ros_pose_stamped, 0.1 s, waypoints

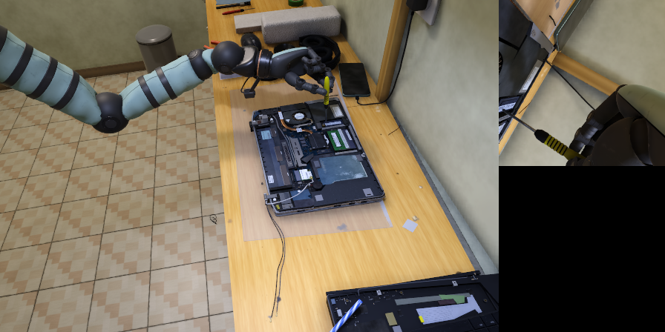R 712 -1 125, 58 -79 -19, 80 60 -2, 4, tips 16 36 124, 21 55 125, 5 54 125, -12 43 56, -28 40 51. Base. Camera 495 -667 610, 2 69 -73, 99 -12 -8
pose: {position: {x: 0.7115, y: -0.0008, z: 0.1254}, orientation: {x: 0.340, y: 0.691, z: -0.294, w: 0.566}}
gripper: {position: 0.0039}
thumb: {thumb_x: 0.0161, thumb_y: 0.0358, thumb_z: 0.1238}
index: {index_x: 0.0212, index_y: 0.0553, index_z: 0.1252}
middle: {middle_x: 0.0050, middle_y: 0.0540, middle_z: 0.1249}
ring: {ring_x: -0.0118, ring_y: 0.0430, ring_z: 0.0561}
little: {little_x: -0.0277, little_y: 0.0401, little_z: 0.0506}
base: {forward: 0.0000, left: 0.0000, turn_left: 0.000}

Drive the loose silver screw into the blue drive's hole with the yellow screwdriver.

pose: {position: {x: 0.7111, y: -0.0024, z: 0.1246}, orientation: {x: 0.255, y: 0.725, z: -0.224, w: 0.600}}
gripper: {position: 0.0000}
thumb: {thumb_x: 0.0203, thumb_y: 0.0693, thumb_z: 0.1067}
index: {index_x: 0.0192, index_y: 0.0356, index_z: 0.1155}
middle: {middle_x: 0.0050, middle_y: 0.0386, middle_z: 0.1153}
ring: {ring_x: -0.0117, ring_y: 0.0428, ring_z: 0.0569}
little: {little_x: -0.0273, little_y: 0.0394, little_z: 0.0515}
base: {forward: 0.0000, left: 0.0008, turn_left: 0.000}
